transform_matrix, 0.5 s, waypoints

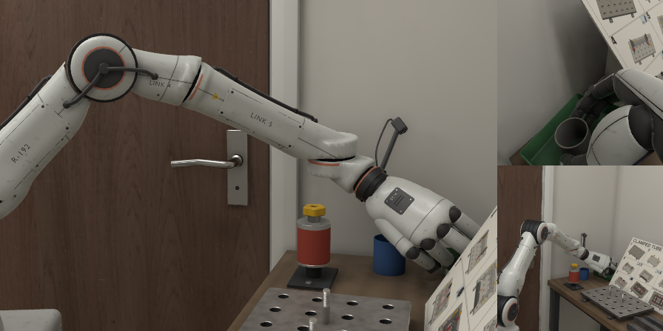R 894 27 51, 74 10 -66, 13 -99 0, 54, tips 22 28 177, 34 103 178, 9 103 178, -15 61 80, -31 59 72. Camera 457 -957 388, 6 98 -18, 100 -7 -1
matrix: 0.655 0.132 0.744 0.894 0.087 -0.991 0.100 0.027 0.750 -0.001 -0.661 0.051; gripper: 0.054; thumb: 0.022 0.028 0.177; index: 0.034 0.103 0.178; middle: 0.009 0.103 0.178; ring: -0.015 0.061 0.080; little: -0.031 0.059 0.072

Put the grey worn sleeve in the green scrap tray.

matrix: 0.656 0.132 0.744 0.894 0.086 -0.991 0.100 0.027 0.750 -0.001 -0.661 0.052; gripper: 0.072; thumb: 0.021 0.019 0.177; index: 0.034 0.112 0.178; middle: 0.009 0.113 0.178; ring: -0.014 0.058 0.091; little: -0.031 0.057 0.082
